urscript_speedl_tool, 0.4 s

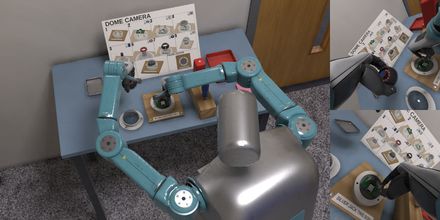R -44 1422 1108, 0 100 0, -23 0 97, 2, tips 15 34 124, 16 58 126, 6 44 72. L -195 1294 1082, 0 100 0, -11 0 -99, 55, tips 15 -11 124, 24 -82 126, 6 -81 125. Base. Camera 1487, -3 81 59, 100 4 0

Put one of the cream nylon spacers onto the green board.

speedl(in_tool([0.000, 0.000, 0.024, 0.00, 0.00, 0.00]), a=5) # right
rq_move(255) # right
set_thumb([0.000, 0.000, 0.000]) # right
set_index([0.000, 0.000, 0.000]) # right
set_middle([0.000, 0.000, 0.000]) # right
speedl(in_tool([0.000, 0.000, 0.000, 0.00, 0.00, 0.00]), a=5) # left
rq_move(147) # left
set_thumb([0.000, 0.000, 0.000]) # left
set_index([0.000, 0.000, 0.000]) # left
set_middle([0.000, 0.000, 0.000]) # left
set_base([0.000, 0.000, 0.000])
